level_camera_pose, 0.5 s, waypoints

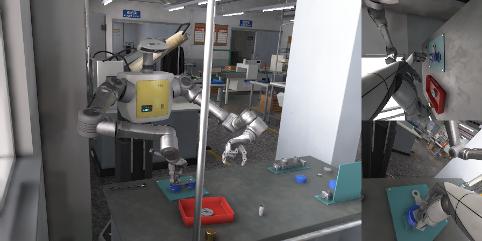R 4 626 1262, -1 100 -1, 47 2 88, 0, tips 18 39 123, 20 62 124, 7 49 67, -12 46 61. L 271 525 1270, -11 64 -76, 99 4 -10, 43, tips 12 -10 134, 16 -91 135, 7 -47 80, -11 -43 71. Camera 678, 1 25 97, 100 -4 0
R501656565499600499547502588000t500500500i500500500m500500500r500500500 L568631567489564424599504490043t500500500i500500500m500500500r500500500

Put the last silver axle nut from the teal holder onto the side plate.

R501657566499600500600501505000t501510496i501492496m500499501 L568631568489564424599504490044t500501500i500499500
